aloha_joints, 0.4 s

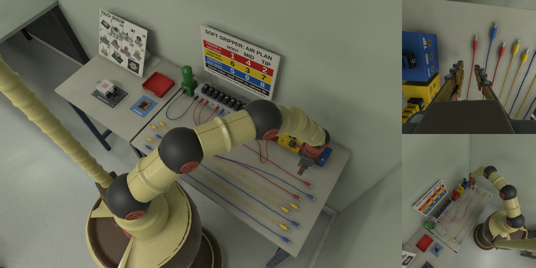R joints 12 54 29 60 0 37 53, 711 -144 929, 0 0 -100, -90 -43 0, 27. Torso joints 467. Base. Camera 109 -364 2135, 24 47 -85, 81 -57 -9
[0.210, 0.938, 0.510, 1.049, -0.001, 0.640, 0.917, 0.21, 0.467, 0.000, 0.000, 0.000]

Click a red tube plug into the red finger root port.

[0.266, 1.000, 0.497, 0.999, -0.011, 0.636, 1.010, 0.21, 0.467, 0.000, 0.000, 0.000]
